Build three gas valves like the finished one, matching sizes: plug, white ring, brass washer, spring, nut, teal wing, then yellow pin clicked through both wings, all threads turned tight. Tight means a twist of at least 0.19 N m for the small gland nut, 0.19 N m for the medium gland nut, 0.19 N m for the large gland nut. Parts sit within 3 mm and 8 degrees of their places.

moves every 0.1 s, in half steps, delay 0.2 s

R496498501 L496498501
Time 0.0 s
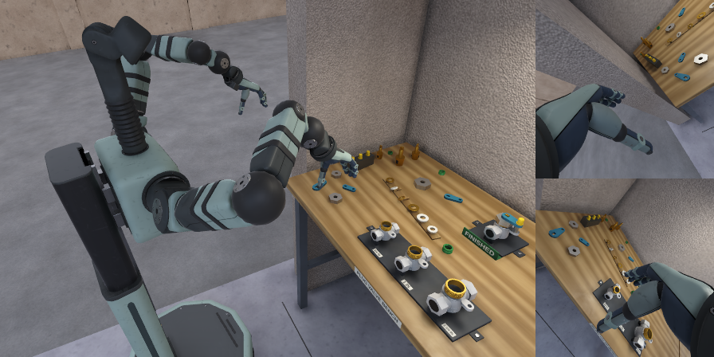C536 R535639438500600501584500555081t513490603i518589604m503590605r489590602e489594363 L479626528500600500416500445081t513510603i518411604m503411605r489410602e393569530

hold
Ri501500500r500491501
Rm501500500r500464495 L498500500
Ri502500500m502500500r502446473
Rr502455456
Rr502478459
Rr501496477
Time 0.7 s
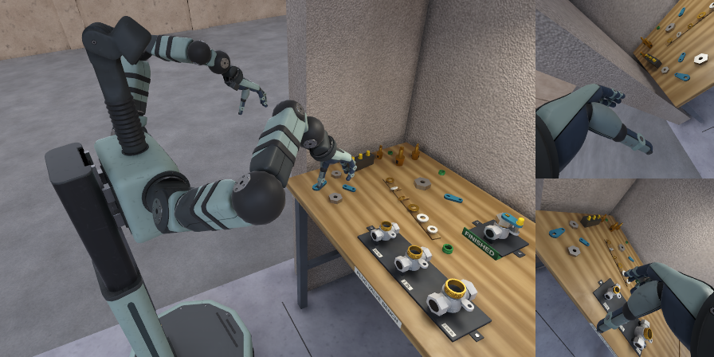C536 R535639438500600501584500555081t513490603i519589604m505590605r491537579e489594363 L479626528500600500416500445081t513510603i518411604m503411605r489410602e393569530

hold
Rr500500497
Le499494492
Le493486479
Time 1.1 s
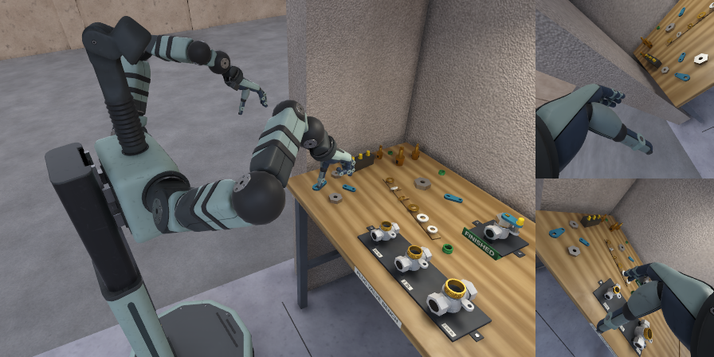C536 R535639438500600501584500555081t513489603i520589604m505590605r492533556e489594363 L479626528500600500416500445081t513510603i518411604m503411605r489410602e393569530

Le489480469
Le488480465
L495510509498498500500e493482469
R498498500 L495534535497494505500e507498493
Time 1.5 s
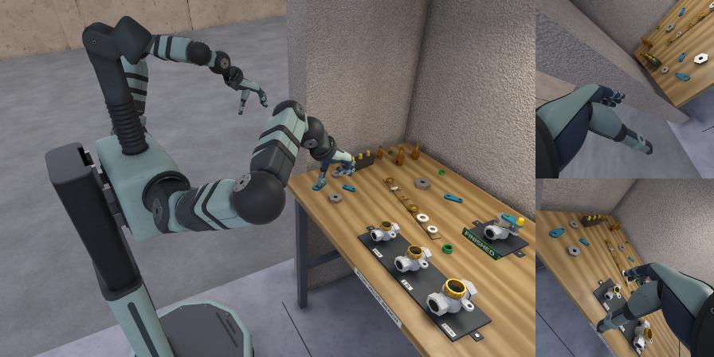C536 R535639438500600501584500555081t513489603i520589604m505590605r491533555e489594363 L479626528500600500416500445081t513510603i518411604m503411605r489410602e391566525

L492560562493488509500
L483580586492484511500
L473588597490482512500
L459586598491482509500
